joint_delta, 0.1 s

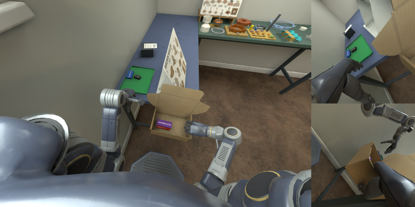R joints 41 -7 -15 99 54 -100 -124, 356 -148 704, 39 27 -88, -13 96 24, 3, tips 18 39 122, 23 57 126, 4 56 127, -14 56 122, -27 61 109. L joints -16 3 18 128 -6 -94 -3, 404 224 836, 0 9 -100, -100 -6 -1, 94, tips 15 8 124, 21 -102 126, 4 -101 125, -13 -102 122, -27 -99 105. Torso joints 509. Base. Head 12 57. Camera 101 14 1357, 53 11 -84, 20 -98 0

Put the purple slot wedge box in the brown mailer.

R502498502499506499495497t502532482i498483493m501489494r502492496l500500500 L526614508400483495443499t500500499i500500500m500499500r500500500l499498499 E500500
